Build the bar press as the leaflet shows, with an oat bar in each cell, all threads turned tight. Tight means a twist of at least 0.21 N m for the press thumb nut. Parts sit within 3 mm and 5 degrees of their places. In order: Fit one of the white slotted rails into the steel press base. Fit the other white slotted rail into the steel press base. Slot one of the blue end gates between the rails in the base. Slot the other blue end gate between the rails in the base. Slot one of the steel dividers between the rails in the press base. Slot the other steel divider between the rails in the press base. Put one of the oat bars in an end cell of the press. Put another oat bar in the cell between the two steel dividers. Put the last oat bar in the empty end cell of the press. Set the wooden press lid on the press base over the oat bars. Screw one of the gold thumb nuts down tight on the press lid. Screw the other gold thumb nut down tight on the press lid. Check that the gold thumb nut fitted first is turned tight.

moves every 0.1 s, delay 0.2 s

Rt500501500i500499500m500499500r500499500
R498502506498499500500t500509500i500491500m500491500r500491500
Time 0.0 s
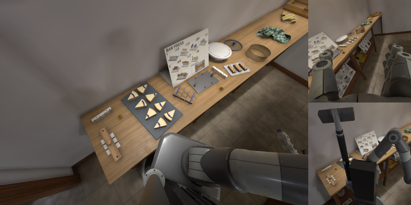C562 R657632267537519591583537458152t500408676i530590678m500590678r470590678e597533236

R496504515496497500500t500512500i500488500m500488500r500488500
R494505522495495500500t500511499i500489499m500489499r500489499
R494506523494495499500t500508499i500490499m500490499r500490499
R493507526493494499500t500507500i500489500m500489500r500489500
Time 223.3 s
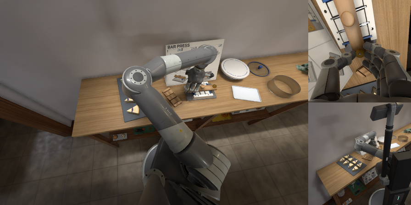C562 R567667370501600501467501406023t500477676i530519677m500523679r470520677e485587315

R501502499500555500500
R501502499500553501500
R501502500500544501500e504544508
R501502500499532501500e508549509
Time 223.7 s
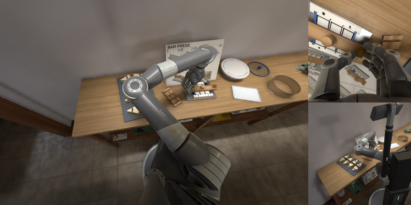C562 R567667370501600500408501461022t500477676i530519677m500523678r470520677e483604318

R501502500499518501500
hold
R501502499
hold
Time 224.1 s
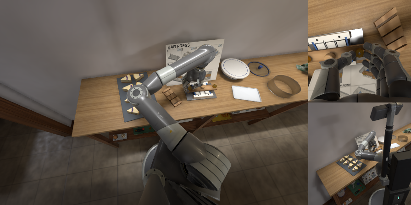C562 R567667370501600500401501510022t500477676i530519677m500522678r470520677e484620320

Rm500496499
Rt500501500m500499500
R501502499500497500500t500499500i500501500m500501500r500501500
R501502499500488500500t500498500i500503500m500502500r500503500
R501502499500476500500t500496500i500504500m500503500r500504500
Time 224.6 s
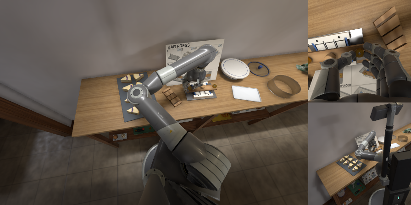C562 R567667371500600500401500511022t500477676i530519677m500522678r470520677e484620321

R501502499499460500500t500496500i500505500m500504500r500504500
R500500499500448500500t500496500i500503500e497470496
R500499500500444500500t500498500
R500500500500443500500i500502501
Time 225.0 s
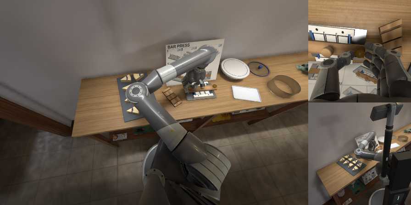C562 R567667370500600500403500474029t500474676i530523677m500526678r470524677e484614320

R500500500500443500500t500499500r500501501
R500499499500443499500i500502501r500502501
R500498499500443499500e504466492
R500498500500443500500i500501500r500501500
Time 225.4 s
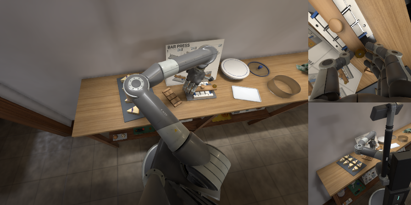C562 R567668370499600500458500409033t500472676i530525678m500527678r470525678e484598318

R501498500500443500500i500501500
R501498500501443500500
R500498499501443500500e513465491
R500498500500443499500
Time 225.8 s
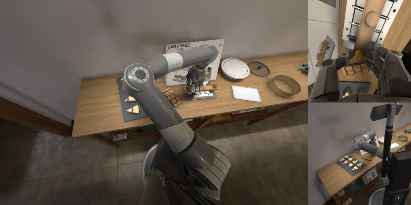C562 R567667370500600500543500410033t500471676i530526678m500527678r470527678e488581314

R500498500500444499500
R500497500500444500500
R500497499500443500500e524468491
R500497500500443500500
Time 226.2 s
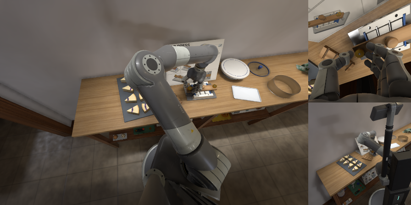C562 R567666370500600500597500475033t500471676i530527678m500527678r470527678e495565310

R500498500500443500500
R500498500500443500500e528475491
R500498500500443500500
R500498500500444500500
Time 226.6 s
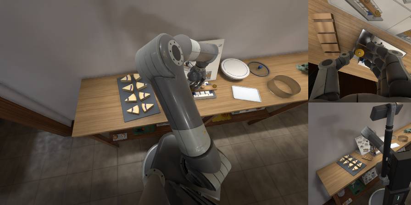C562 R567666370500600500581500559033t500471676i530527678m500527678r470527678e507551306

R500497500500452500500e522484493
R501497500500463500500
R500499500500479500500
hold
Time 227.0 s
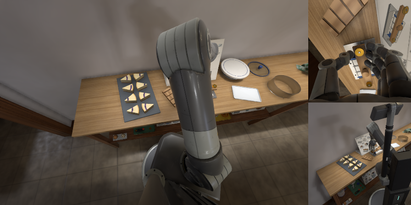C562 R567665370500600500512500599033t500471676i530527678m500527678r470527678e519542303

hold
hold
R499500500500487500500t500505500i500496500m500495500r500496500
R500500500500472500500i500495500r500495500
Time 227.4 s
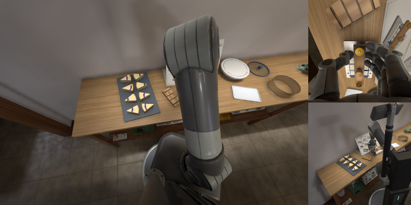C562 R567664370500600500493500600033t500471676i530527678m500527678r470527678e521540302

R501500500500462500500t500505500i500495500m500494500r500495500e515493496
R501500500500456500500t500505500i500495500m500495500r500495500
R500500500500454500500t500505498i500497499m500497499r500497499
R500500500500454500500t500503500i500498500m500498500r500497500e516493496
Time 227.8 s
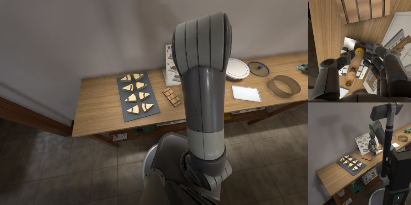C562 R567664370500600500458500591025t500475676i530523678m500523678r470523678e526538301

R500500500500453500500t500506498i500497499m500496499r500497499
R500500500500453500500t500500501i500499500m500499500r500499500
R500501500500454500500t500504499i500498500m500497500r500498500
R500502499500454500500t500498501i500500501m500501501r500500501e512497498
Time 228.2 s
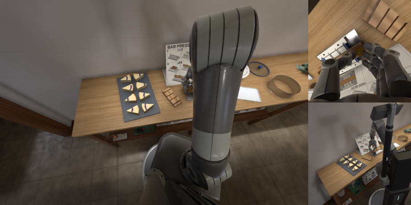C562 R567665370500600500409500541017t500479675i530519678m500519678r470519678e534535300

R500503500500453500500m500501500
R500503500500455500500i500501500r500501500
R501503500500461500500
R501503499500469500500
